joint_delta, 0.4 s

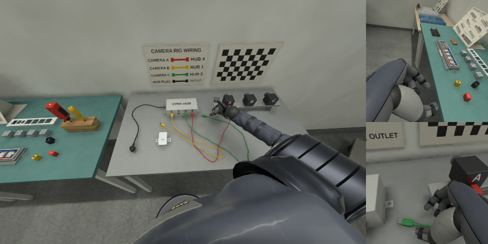R joints -10 51 -4 100 16 -46 93, 512 -460 75, 44 30 -85, 56 -83 0, 19, tips 15 23 124, 15 70 126, 6 43 74, -10 40 66, -21 39 59. L joints 3 116 -50 128 -6 -46 -167, 428 520 254, 70 -19 -68, -26 -97 0, 16, tips 15 -25 124, 15 -69 126, 6 -43 74, -10 -41 66, -21 -39 60. Torso joints 840. Base. Head -27 53. Camera 116 -34 693, 53 -27 -80, -46 -89 0

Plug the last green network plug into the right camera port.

R533505455457517545477497t500503501i499497500m500500500r500500500l500500499 L499499502499502499498499t500500500i500500500m500500499r500500500l500500500 E500500
